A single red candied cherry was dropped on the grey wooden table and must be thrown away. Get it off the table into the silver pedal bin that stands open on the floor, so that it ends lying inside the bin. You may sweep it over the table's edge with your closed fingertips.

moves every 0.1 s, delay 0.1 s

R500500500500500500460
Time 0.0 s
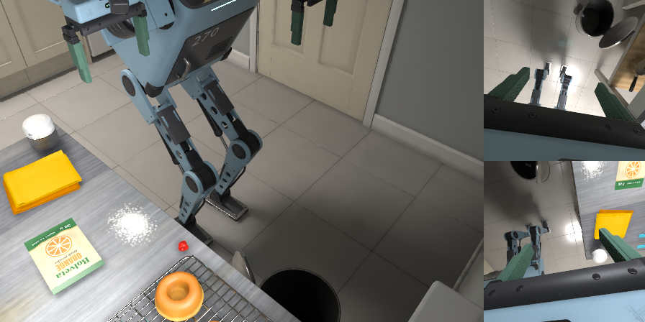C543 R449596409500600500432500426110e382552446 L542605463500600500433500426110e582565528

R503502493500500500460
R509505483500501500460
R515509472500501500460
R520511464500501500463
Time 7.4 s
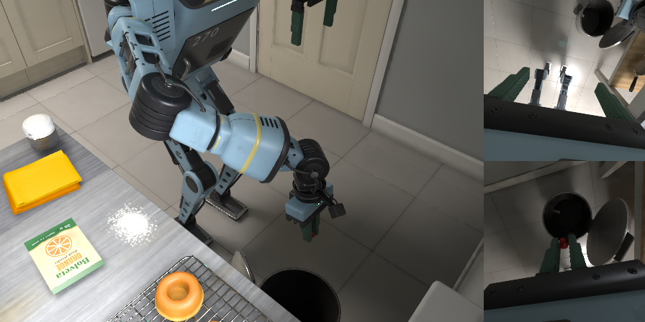C543 R543698393512599488431500428016e466611402 L542605463500600500433500426110e582565528

hold
hold
hold
R500501501500500500524
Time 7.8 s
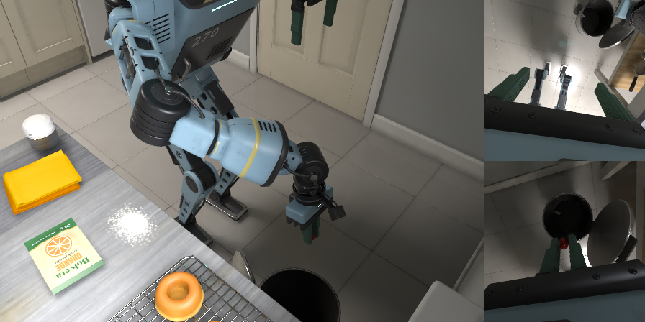C543 R543699393513598488431500427016e466615403 L542605463500600500433500426110e582565528

hold
hold
hold
R499498500501500501500
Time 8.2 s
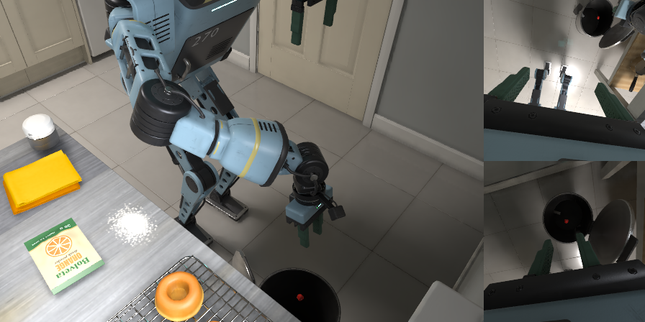C543 R543700393513598488431500428040e466615403 L542605463500600500433500426110e582565528

R497489502502500502500e501490499
R495478504503500504500e501480498
R493468506505500506500
R491464508507500507500
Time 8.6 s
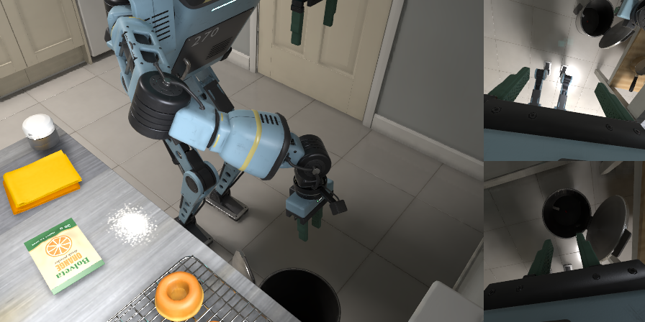C543 R541691395507599493431500428040e466608402 L542605463500600500433500426110e582565528

R492466507506500506500
R494474506505500505500
R497486503
hold
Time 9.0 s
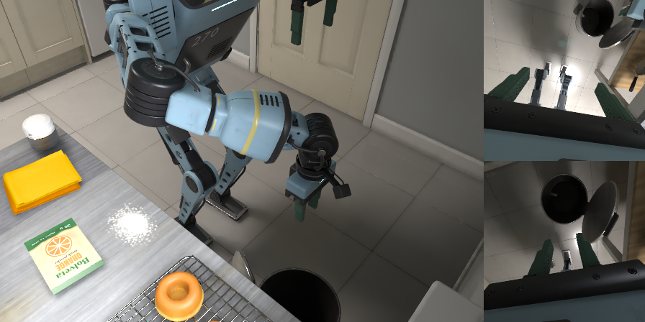C543 R538680397501600500431500428040e465602402 L542605463500600500433500426110e582565528

R500499500500500501500
hold
R500500500
hold
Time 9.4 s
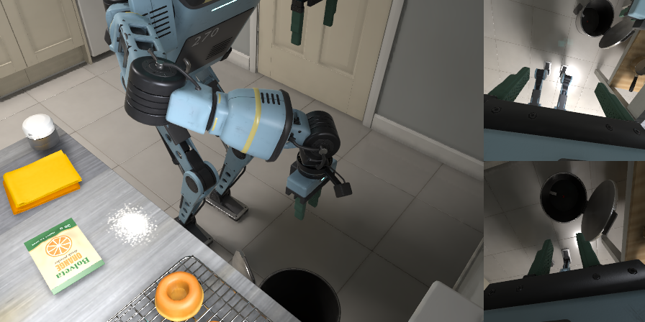C543 R538679397500600500431500428040e465602402 L542605463500600500433500426110e582565528

hold
hold
hold
hold
